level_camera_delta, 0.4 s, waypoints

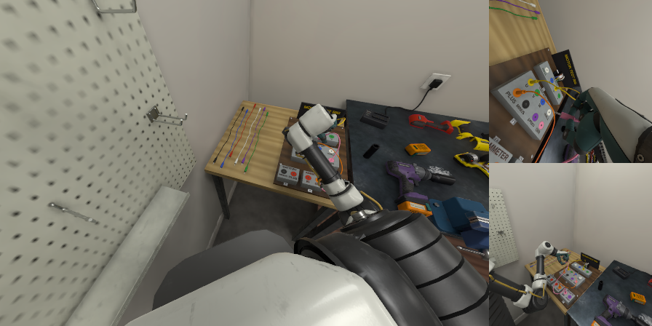R 322 467 468, 55 83 -5, 19 -6 98, 0, tips 18 36 105, 20 56 107, 6 45 63, -10 43 56, -22 42 51. Base. Head -22 53. Camera 666, 0 81 59, 100 0 0

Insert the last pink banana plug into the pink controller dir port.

R580540500492513471500t502515492i502486491m500499501r500499501l501499501 B500500500
